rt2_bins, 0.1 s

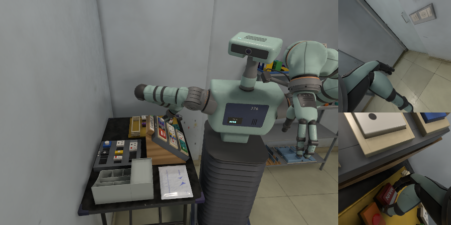R -182 -439 37, -16 -7 -98, 42 -91 0, 45, tips 13 10 104, 18 67 106, 4 67 106. L 533 -7 502, 0 0 -100, -100 0 0, 81, tips 13 10 103, 18 -89 104, 3 -90 105. Base. Camera 956 -258 783, -88 -10 -47, -12 99 1

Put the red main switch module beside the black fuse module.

0 128 128 128 128 128 128 165 128 132 128 128 126 128 128 126 127 128 128 128 128 128 128 0 128 128 128 128 128 128 128 128 128 128 128 128
